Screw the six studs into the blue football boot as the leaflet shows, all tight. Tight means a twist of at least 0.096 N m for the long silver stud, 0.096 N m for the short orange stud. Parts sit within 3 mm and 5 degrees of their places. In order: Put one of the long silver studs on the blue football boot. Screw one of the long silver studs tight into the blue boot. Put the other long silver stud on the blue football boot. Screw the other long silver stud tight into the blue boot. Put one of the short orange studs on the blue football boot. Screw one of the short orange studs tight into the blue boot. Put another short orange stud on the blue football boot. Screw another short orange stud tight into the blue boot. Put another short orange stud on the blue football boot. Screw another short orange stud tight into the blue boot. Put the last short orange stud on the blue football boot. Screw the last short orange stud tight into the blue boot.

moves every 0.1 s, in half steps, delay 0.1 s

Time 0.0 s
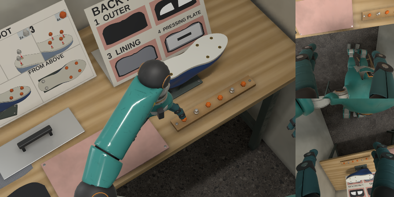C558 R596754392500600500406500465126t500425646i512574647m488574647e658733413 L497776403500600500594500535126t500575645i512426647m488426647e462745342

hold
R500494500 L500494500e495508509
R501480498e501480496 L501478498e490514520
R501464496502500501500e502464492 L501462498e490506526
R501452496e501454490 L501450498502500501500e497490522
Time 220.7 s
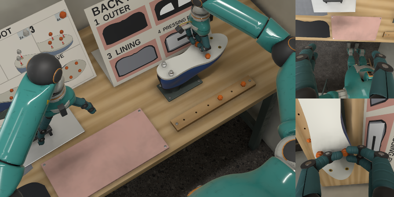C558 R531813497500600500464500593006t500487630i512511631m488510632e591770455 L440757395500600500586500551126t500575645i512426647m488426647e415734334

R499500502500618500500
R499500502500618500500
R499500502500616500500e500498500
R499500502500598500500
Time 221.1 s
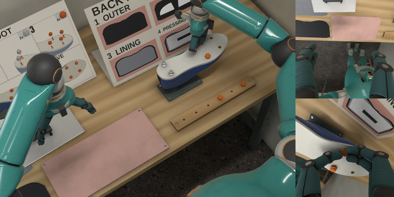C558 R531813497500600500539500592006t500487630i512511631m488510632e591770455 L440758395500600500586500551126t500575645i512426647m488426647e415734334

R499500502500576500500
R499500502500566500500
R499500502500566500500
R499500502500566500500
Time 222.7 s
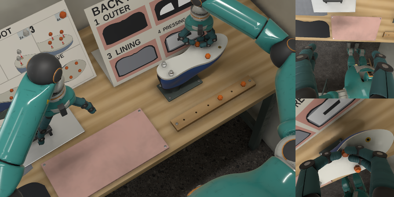C558 R531813497500600500600500501011t500484630i512508629m488516633e590771455 L440758396500600500586500551126t500575645i512426647m488426647e415734334

Rt500497499i500514501
Ri500513502m500501499
R500500500i500503501m500500499
Ri500498500
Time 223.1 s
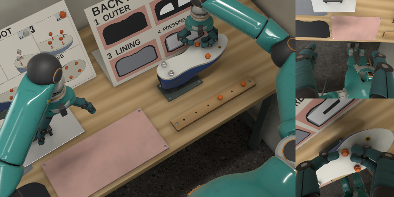C558 R531813497500600500600500501023t500480629i512522631m488519632e591770455 L440758395500600500586500551126t500575645i512426647m488426647e415734334

R499496502
R500494500
R500486500
R500482500
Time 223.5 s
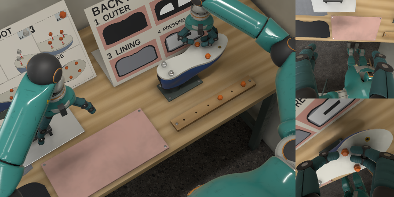C558 R531812497500600500600500501022t500480629i512519631m488519631e591770455 L440758396500600500586500551126t500575645i512426647m488426647e415734334

R500486500
hold
hold
hold
R500488500
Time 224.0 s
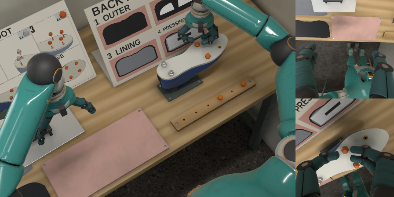C558 R531809497500600500600500501022t500480629i512519631m488519631e590769455 L440758396500600500586500551126t500575645i512426647m488426647e415734334

R502474494500496500500
R516468469500474500500e533476496
R532474443500448500500e564470490
R541486427500424500500
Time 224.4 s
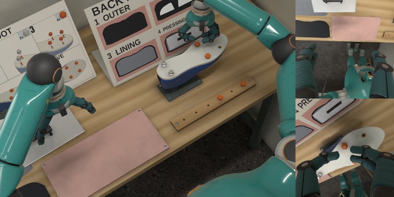C558 R532805495500600500600500510022t500480629i512519631m488519631e593766454 L440758396500600500586500551126t500575645i512426647m488426647e415734334

R543494423500408500500
R543502423498400499500
R540502425498400499500
R540508425498400499500
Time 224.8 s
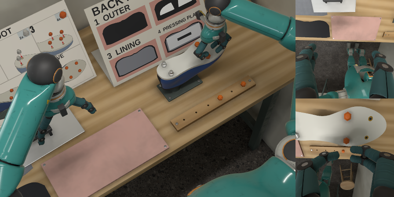C558 R541803479500600501574500567022t500480629i512519631m488519631e609764451 L440758396500600500586500551126t500575645i512426647m488426647e415734334

R540518426498400499500e560492475
R532542443498400499500
R519566464498400499500
R509580484498400499500
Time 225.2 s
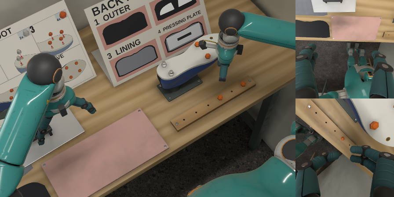C558 R549806465500600501517500598022t500480629i512519631m488519631e621763446 L440758395500600500586500551126t500575645i512426647m488426647e415734334

R501584498500402500500
R497578503500400500500
R499566504500404500500
R499546502500424500500
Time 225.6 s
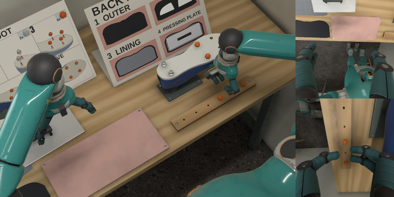C558 R550823462500600500446500584022t500480629i512519631m488519631e623770445 L440758396500600500586500551126t500575645i512426647m488426647e415734334

R500528500500448500500
R500512500500474500500
R500504500
hold
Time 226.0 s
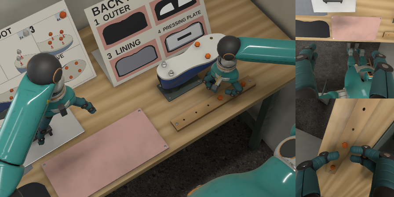C558 R550832462500600500412500548022t500480629i512519631m488519631e623773445 L440758396500600500586500551126t500575645i512426647m488426647e415734334

hold
R500518500
R500536500
R500540500
